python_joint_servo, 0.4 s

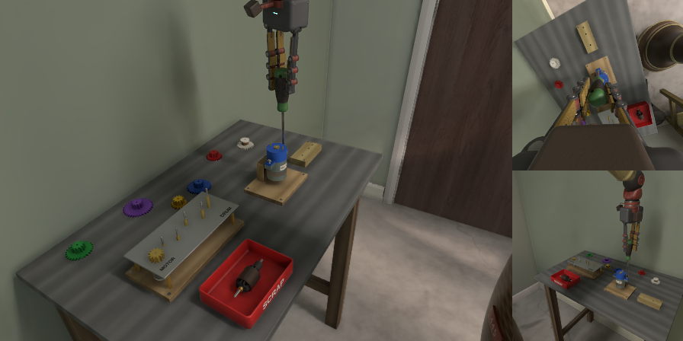R joints 31 23 33 63 0 60 95, 619 -360 264, 1 -2 -100, -81 58 -2, 32. Torso joints 260. Camera 440 419 550, 26 -80 -55, -96 -29 -3
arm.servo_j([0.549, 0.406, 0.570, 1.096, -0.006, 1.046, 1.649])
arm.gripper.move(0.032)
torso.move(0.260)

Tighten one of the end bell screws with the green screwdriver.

arm.servo_j([0.555, 0.429, 0.557, 1.080, 0.003, 1.067, 2.100])
arm.gripper.move(0.000)
